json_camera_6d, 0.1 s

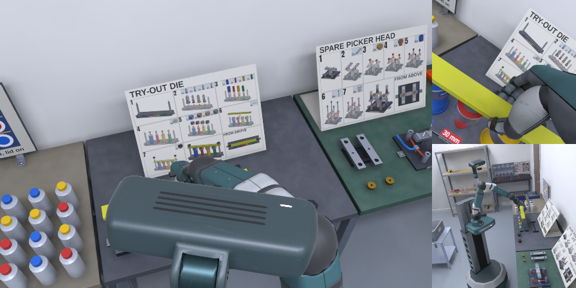R -104 131 1173, -15 71 69, -28 -70 65, 32, tips 16 24 124, 22 70 125, 5 71 125. Base. Camera 1166, -1 -63 -77
{"arm": {"position": [-0.104, 0.131, 1.173], "rotation": [-0.947, 0.098, -0.307, -0.285, -0.702, 0.653], "gripper": 0.032, "thumb": [0.016, 0.024, 0.124], "index": [0.022, 0.070, 0.125], "middle": [0.005, 0.071, 0.125]}, "base": [0.000, 0.000, 0.000]}

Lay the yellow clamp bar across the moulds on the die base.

{"arm": {"position": [-0.104, 0.134, 1.175], "rotation": [-0.948, 0.099, -0.304, -0.282, -0.704, 0.652], "gripper": 0.017, "thumb": [0.021, 0.060, 0.110], "index": [0.021, 0.046, 0.117], "middle": [0.005, 0.058, 0.121]}, "base": [0.000, 0.000, 0.001]}
